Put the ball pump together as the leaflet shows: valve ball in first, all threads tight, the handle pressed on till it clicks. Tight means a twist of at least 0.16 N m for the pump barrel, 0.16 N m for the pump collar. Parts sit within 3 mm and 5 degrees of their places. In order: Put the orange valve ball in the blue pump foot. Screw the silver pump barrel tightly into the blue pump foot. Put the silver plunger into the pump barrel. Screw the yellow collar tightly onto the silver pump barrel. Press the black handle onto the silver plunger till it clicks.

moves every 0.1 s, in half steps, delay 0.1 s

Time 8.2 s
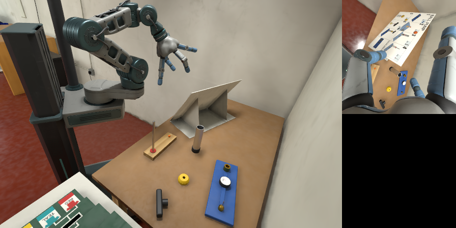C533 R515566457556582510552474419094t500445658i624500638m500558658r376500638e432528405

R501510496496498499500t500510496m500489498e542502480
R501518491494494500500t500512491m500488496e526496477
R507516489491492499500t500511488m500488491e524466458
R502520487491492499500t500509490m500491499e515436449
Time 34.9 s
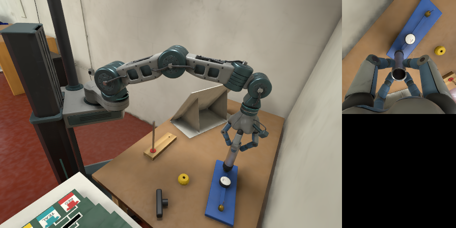C533 R575617383500600500415500552032t500474656i526500656m500525656r474500656e506543403

R499510503i490501495
R498510501t500502499i490501496r510501496
R499510498i490501496r510501496
R500510500i490501496r510501496
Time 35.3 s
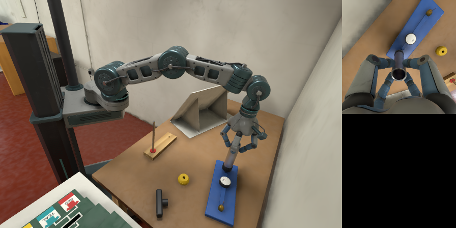C533 R575619383500600499415500552032t500474656i525500656m500525656r474500656e506544403

R500500500i490501496r510501496
Ri490501496r510501496
Ri490501496r510501496
Ri490501496r510501496
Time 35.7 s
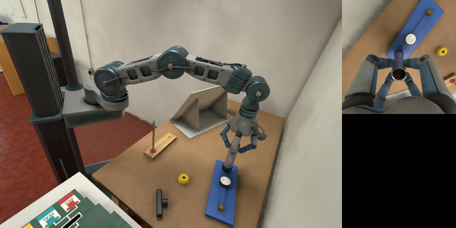C533 R574620383500600500415500552032t500474656i526500656m500525656r475500656e506544403

Ri490501496r510501496
Ri490501496r510501496
R502500499500506500500t500504499i488501495m500490496r511501495
R502500499500542500500i487501495m500488495r512501495
R502500499500584500500i487501495r513501495
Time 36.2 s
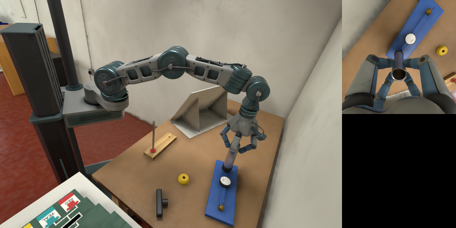C533 R574620383500600500417500556032t500474656i525500656m500525656r475500656e506544403

R502502499499608498500i487501495r513501495
R502502499499614498500i487501494r513501494
R502500499500614500500i487501494r513501495e503496503
R502502499500614500500i487501494r513501494
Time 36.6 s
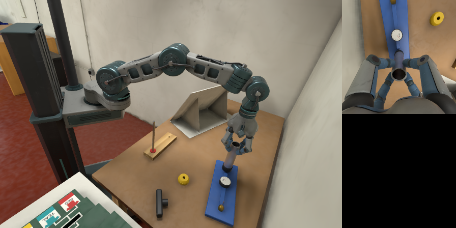C533 R575620383500600500479500598032t500474656i525500656m500525656r475500656e506542404

R502502499500614500500i487501494r512501494
R500500500500614500500i486501494r512501495
R502500499500614500500i487501494r512501495
R502500499500614500500i487501494r512501494e501498504
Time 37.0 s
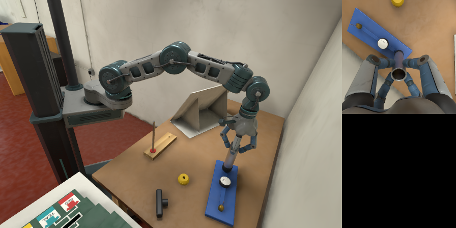C533 R575620383500600500558500581032t500474656i525500656m500525656r475500656e507540405

R500502500499614498500i487501494r512501494
R500502500499614498500i487501494r512501494
R500500500500612500500i487501494r512501495
R502500499500612500500i487501495r513501495
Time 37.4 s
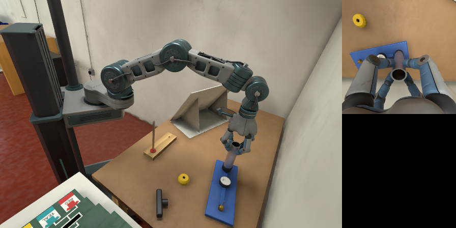C533 R575620383500600499599500511031t500474656i525500656m500525656r475500656e508539406

R500500500500612500500i487501495r513501495
R500500500500612500500i487501494r513501494
R500502500500612500500i487501494r513501494e501500502
R500502500499614498500i487501494r513501494
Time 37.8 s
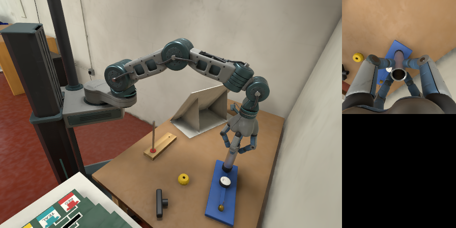C533 R575620383499600500576500435031t500474656i525500656m500525656r475500656e509538408

R500500500499614498500i487501494r513501494
R500500500500612500500i487501494r513501494
R502500499500612500500i487501494r513501494
R502500499499612498500i487501494r513501494
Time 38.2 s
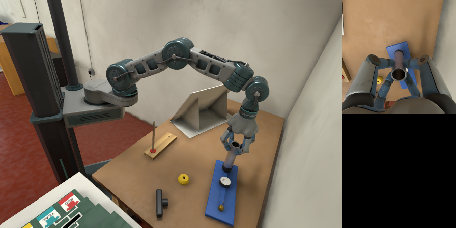C533 R575620383499600500503500400031t500474656i525500656m500525656r475500656e510537409

R501500502499614498500i487501494r513501494
R501500502499614498500i487501494r513501494
R503500501500612500500i487501495r513501495
R503500501500612500500i487501495r513501495
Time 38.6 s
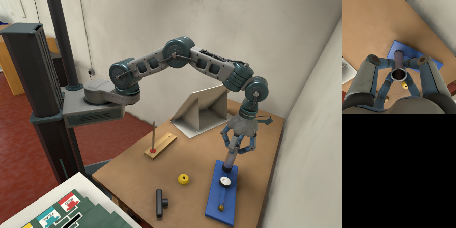C533 R574620383500600500428500431032t500474656i525500656m500525656r475500656e510537411

R502502499500612500500i487501495
R502502499498608501500i487501494r513501494
R502500499498572501500i487501494r513501494
Ri487501494r513501494
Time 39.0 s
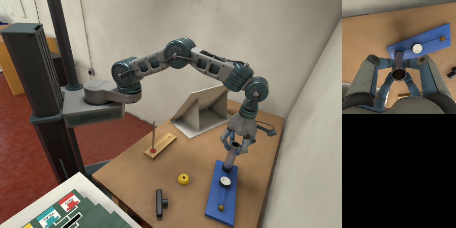C533 R574620383499600500400499501032t500474656i525500656m500525656r475500656e511538413

R502500499499504498500i487501494r513501494
Ri487501494r513501494
Ri487501494r513501494
R503502501i490501496m500491496r510501496
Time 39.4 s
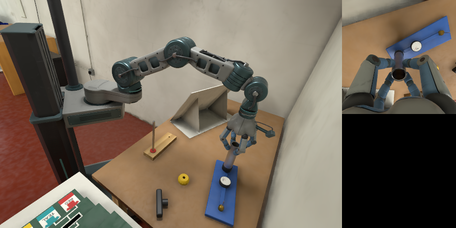C533 R574620383500600500400500507032t500474656i525500656m500525656r475500656e511538414

Rt500501500i496500499m500496499r504500499
Rt500499500i501500500m500501500r499500500
Rt500497500i503500500m500503500r497500500
R502502499500492500500t500496500i503500500m500503500r497500500
R502502499501454502500t500498500
R500500500501410502500e497500484
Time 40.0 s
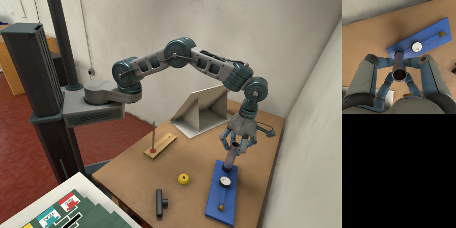C533 R575620383500600500400500494039t500470656i529500657m500529657r471500656e512538414

R500500500500386500500
R497500499500382500500
R500498500500380500500t500499500i502500500m500501500r498500500
R500500500500380500500t500498500i503500500m500503500r497500500
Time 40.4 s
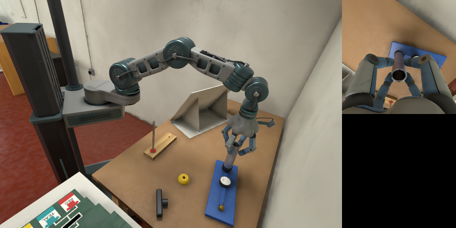C533 R575620384500600499431499428040t500470656i529500657m500529657r471500657e511537412

R499500498500380500500t500497501m500503501r497500501
R498500501501380502500i502500501
R501498502501380502500
R500500500501382502500m500501500r499500500
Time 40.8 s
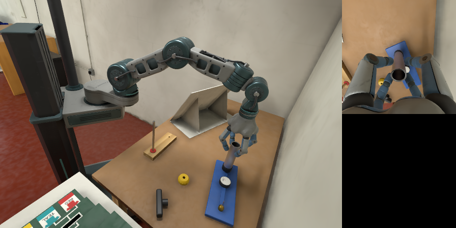C533 R575620383500600499512499401045t500468657i532500657m500532657r468500657e510537410

R499500498500382500500
R500500500500380500500e493506485
R501500502500380500500
R500500500501382502500
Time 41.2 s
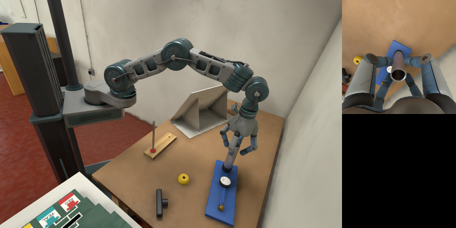C533 R575620383500600499584500446046t500468657i533500658m500533657r467500657e509538408

R500500500501382502500
R501500502500380500500
R497500499500380500500
R498500501500380500500
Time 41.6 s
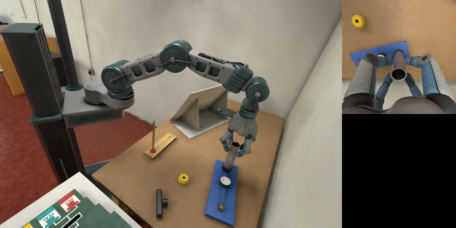C533 R575620383500600500595500530046t500468657i533500658m500533657r467500657e508539406

R501500502501382502500e497512492
R500500500501382502500
R499500498500382500500
R500500500500380500500
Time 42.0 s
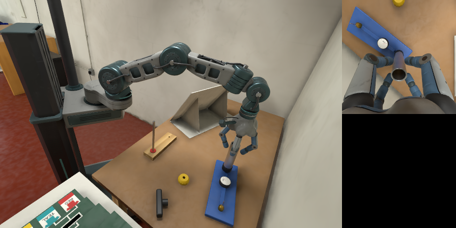C533 R575620383499600500538500592046t500468657i533500658m500533657r467500657e507541404

R501500502500380500500e496510495
R500500500500380500500t500504500i495500499m500496500r504500500
R499500498500382500500
R500498500500386500500t500504500i495500500m500496500r504500500
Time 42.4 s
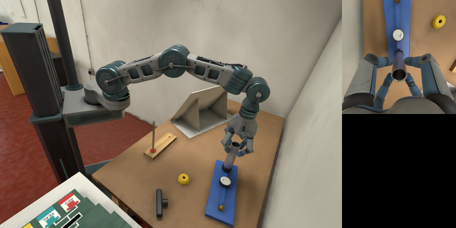C533 R575620383500600500444500583041t500470657i530500657m500530657r469500657e507543403

R501500502500424500500t500504500i496500500m500496500r505500500
Rt500504500i496500500m500496500
Rt500504500i501500500m500496500r505500500
Rt500499500i499500500m500499500r501500500
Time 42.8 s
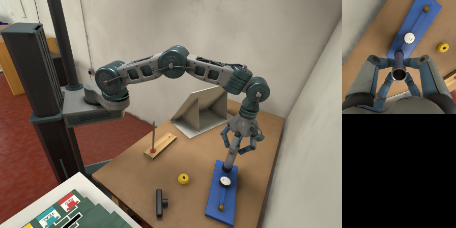C533 R575620383500600500420500559034t500474658i527500658m500527658r474500658e506543403

R500500500t500503499i493500498m500494498r505500498
R500500500500506500500t500507497i487500495m500489495r510500495
R500500500500544500500e497502499
R500500500499590498500
R500500500499614498500m500490496r510500496
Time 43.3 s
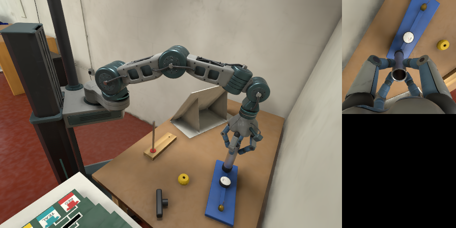C533 R575620383499600500428500569031t500475657i526500657m500526657r475500657e506543403

R500498500500618500500t500507497i487500495m500488495r512500495
R500498500500620500500t500508496i486500494m500487494r513500494
R500500500500620500500t500509496i485500493m500486494r514500494e503498503
R501498502500620500500
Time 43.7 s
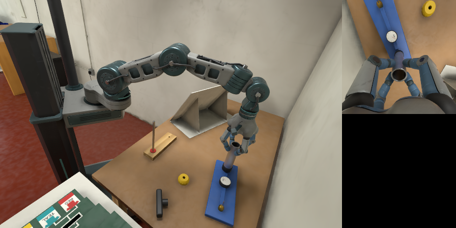C533 R575621383500600500505500600031t500475657i526500657m500526657r475500657e507541404

R502498499500620500500
R503498501500620500500
R500498500499618498500
R502498499499618498500
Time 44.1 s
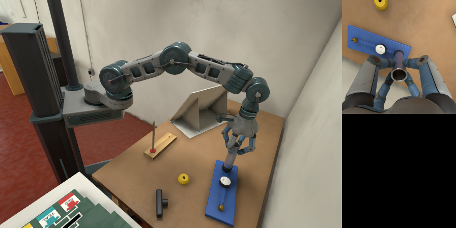C533 R575621383499600500580501560031t500475657i525500657m500525657r475500657e508540405

R502498499500620500500e503498503
R503498501500620500500
R502498499499620498500
R502498499499620498500
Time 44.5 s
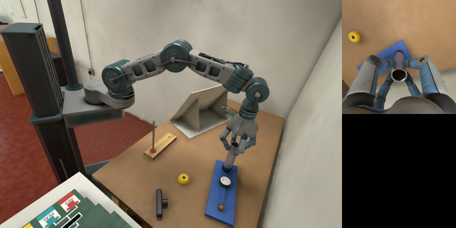C533 R574621383500600500594500466031t500475657i525500657m500525657r475500657e509538407

R502498499500620500500
R502498499500618500500
R502498499499618498500
R502498499499620498500e502498506
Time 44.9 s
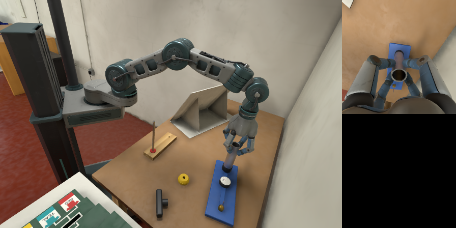C533 R574621383499600500545500410031t500475657i525500657m500525657r475500657e510538409

R502498499500620500500
R502498499500620500500
R502498499497620499500
R502498499497620499500
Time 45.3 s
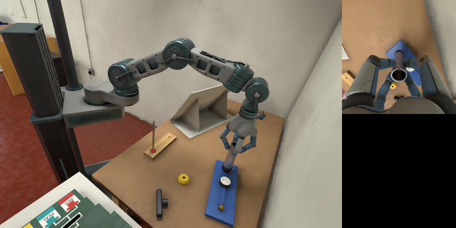C533 R575621383499600500459500409031t500475657i525500657m500525657r475500657e510538410

R502498499499620498500
R502498499500618500500
R500498500500614500500e501502504
R500498500499576498500
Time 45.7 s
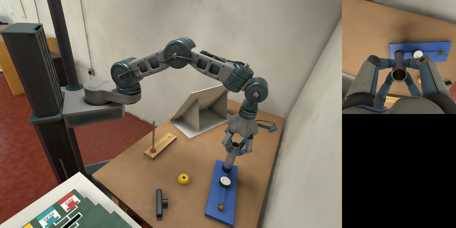C533 R575621383499600500401499483031t500475657i525500657m500526657r475500657e511538413

R500498500499530498500
Rt500507497i488499495m500488495r511499495
Rt500505498i490499496m500491496r509499496
Rt500504498i492500497m500492497r507500497
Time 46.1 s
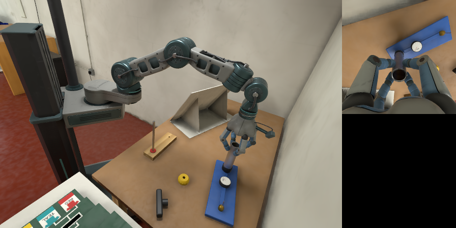C533 R575621383500600500400500507031t500475657i525500657m500526657r475500657e511538413

Rt500502499i497500499m500497499r503500499
Rt500499500i501500500m500501500r499500500
Rt500497500i503500500m500503500r497500500
R500500500500494500500t500495500i504500500m500504500r496500500
R500500500500458500500t500495500i505500500m500505500r495500500
R500500500501416502500t500496500
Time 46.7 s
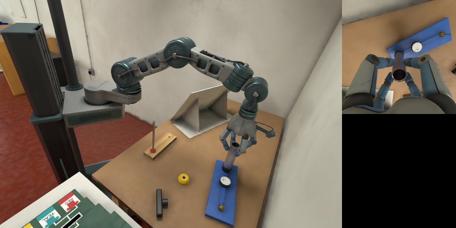C533 R575621383500600500400500501040t500471657i529500657m500530657r471500657e511538413

R500500500501394502500t500497501r497500500
R500500500500390500500
R500500500500390500500i501500500
R500500500500388500500
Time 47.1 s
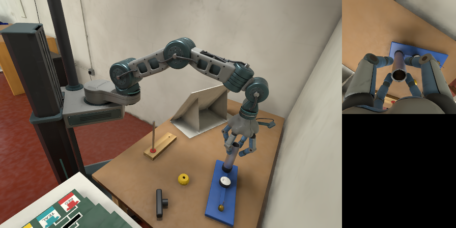C533 R575621383500600500427500432047t500467658i532500657m500533657r467500657e511538412

R500500500500388500500
R500500500500390500500
R498500501500390500500
R498500501501388502500e493504485
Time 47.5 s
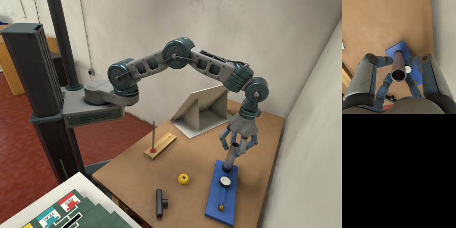C533 R575621383500600499500499400047t500467658i533500657m500533657r467500657e510537410

R500500500501388502500
R499500498500390500500
R500500500500390500500
R501500502501390502500
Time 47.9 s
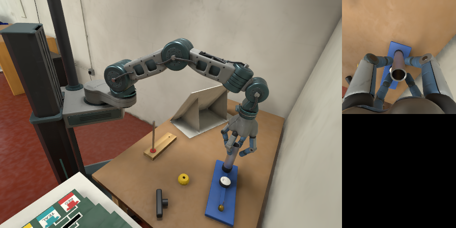C533 R575621383500600499573499432047t500467658i533500657m500533657r467500657e509538408

R500500500501390502500
R500500500500388500500
R500498500500388500500
R500500500500390500500e494510489
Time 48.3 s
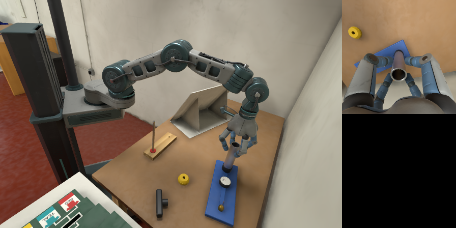C533 R575621383500600500600500507047t500467658i533500657m500533657r467500657e508539406

R500500500500390500500
R497500499500390500500
R501500502500388500500
R501500502501388502500
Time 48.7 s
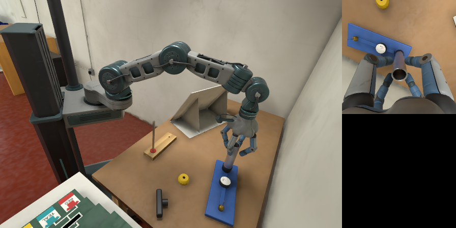C533 R575621383500600500564500577047t500467658i533500657m500533657r467500657e507540404

R499500498498390501500
R500500500500390500500e496510495
R499500503500390500500
R500500500500390500500t500505500i495500500m500495500r504500500
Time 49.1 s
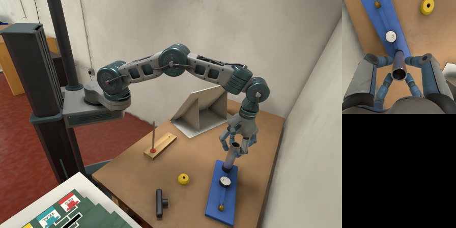C533 R575621383500600500487500599047t500467658i533500657m500533657r467500657e507542404

R500500500500388500500
R500500500500394500500t500506500i495500500m500495500r504500500
R500498500500430500500t500506500i495500500m500495500r504500500
R500498500t500506500i495500500m500495500r504500500
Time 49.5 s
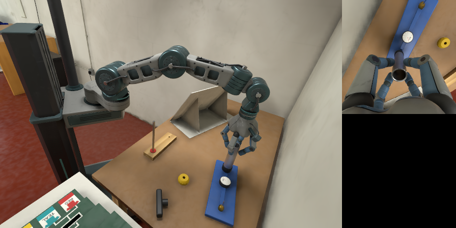C533 R575621383500600500422500562036t500473658i528500657m500528658r471500657e506543403

R500500500t500501500i495500500m500500499r504500501
Ri500500499m500501499r504500500
Rt500505498i495500498m500494498r503500499
R500500500500506500500t500509497i489500496m500487496r508500496e497506497
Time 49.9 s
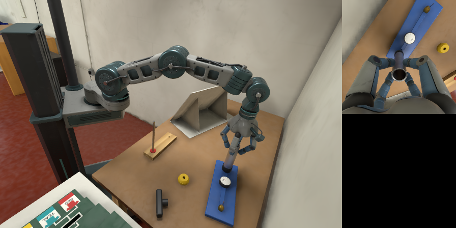C533 R575621383500600500419500558035t500474658i527500658m500528657r474500658e506543403

R500500500500540500500t500510496i487500495m500486495r510500495e499504498
R500500500500582500500
R501500502500606500500i488500495m500487495r510500495
R501500502500612500500t500510496i486500494m500485494r512500495
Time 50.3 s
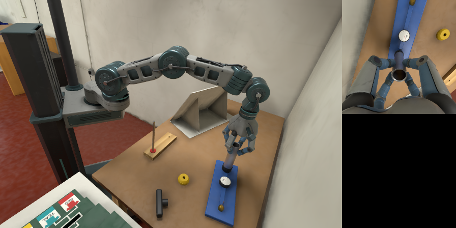C533 R575621383500600500448500585032t500476658i525500658m500526658r475500657e506544403

R501500502500612500500t500511495i485500493m500484493r513500494e501494504
R501500502498612501500t500512495i484500493m500483493r514500494
R501500502500610500500
R501500502499610498500
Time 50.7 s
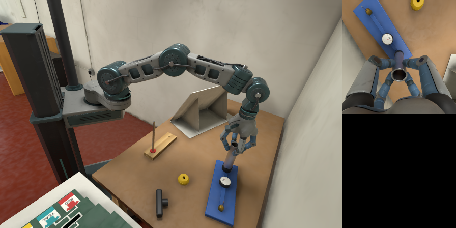C533 R575621383499600500527500596031t500476658i525500658m500526657r475500657e507542404

R501500502499610498500
R503500501500612500500e503498503
R503500501500612500500
R502500499500610500500
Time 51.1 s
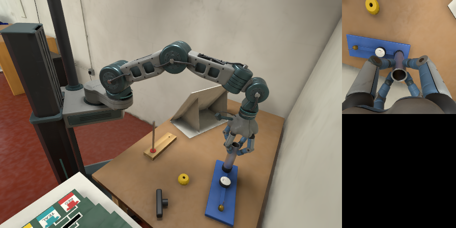C533 R574621383500600500589500546031t500476658i525500657m500526657r475500657e507540405

R503500501500610500500
R503500501500612500500
R502500499499612498500
R502500499499610498500
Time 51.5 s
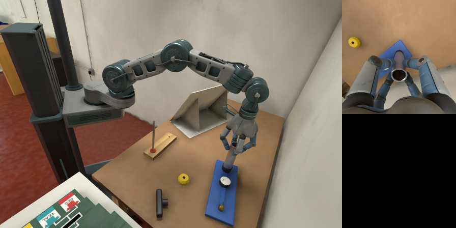C533 R574621383499600500594501467031t500476658i525500657m500526657r475500657e509539407

R502500499499610498500e503498503
R502500499500612500500
R502500499500612500500
R502500499500612500500
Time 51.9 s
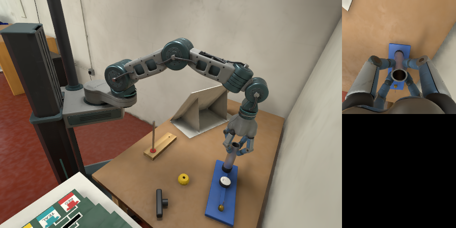C533 R574621384500600500541500409031t500476658i525500657m500526657r475500657e509538408

R502500499499610498500
R502500499499610498500
R502500499500612500500
R502500499500612500500
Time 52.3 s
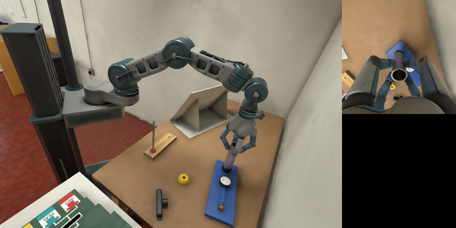C533 R575621384500600500461500408031t500476658i525500657m500526658r475500657e510537410

R500500500500612500500
R500500500500612500500e501500504
R500500500500610500500
R500500500500606500500
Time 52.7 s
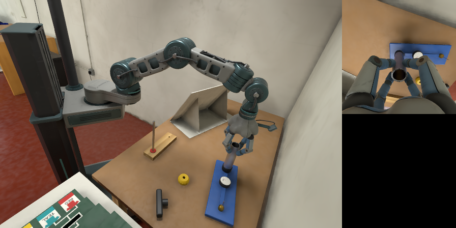C533 R575621383500600500406500466031t500476658i525500657m500526658r475500657e511538412

R500500500498570501500
R500500500498528501500
hold
hold
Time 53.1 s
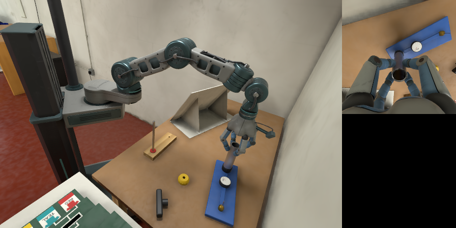C533 R575621383500600499400500507031t500476658i525500657m500526658r475500657e511538413

Rt500508497i489500496m500489496r510500496
Rt500503499i496500499m500496499r504500499
Rt500499500i501500500m500501500r499500500
R500500500500492500500t500497500i503500500m500503500r497500500
R500500500500456500500t500495500i504500500m500505500r495500500
R500500500500418500500t500492499i507500499m500507499r492500499
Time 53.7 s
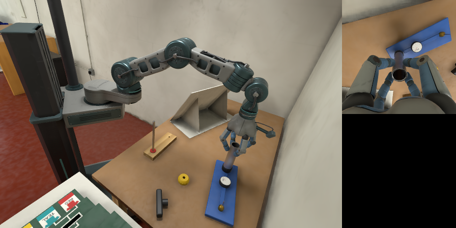C533 R575621383500600499400500500037t500473658i528500658m500529658r473500657e511538413

R500500500502398499500t500494499i505500499m500504499r495500500
R499500498502394499500t500497500
R499500498500394500500i501500500
R500500500500396500500
